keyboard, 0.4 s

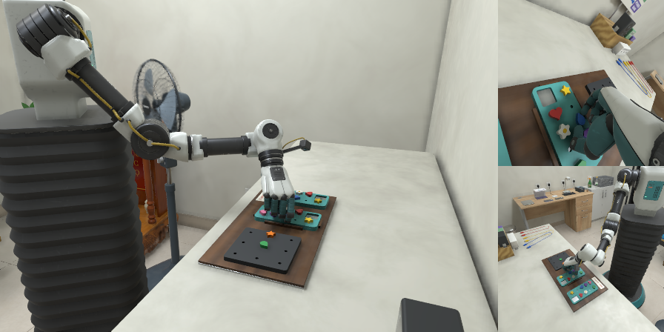R 87 432 817, -1 100 0, 22 0 -98, 12, tips 18 28 107, 18 65 107, 7 44 72, -10 41 62, -21 39 57. Base. Camera 452, 0 33 94, 100 0 0

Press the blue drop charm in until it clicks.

> r16 s1 q1 x1 index -1 0 0 middle 0 0 2 ring 0 0 3 little 0 0 2
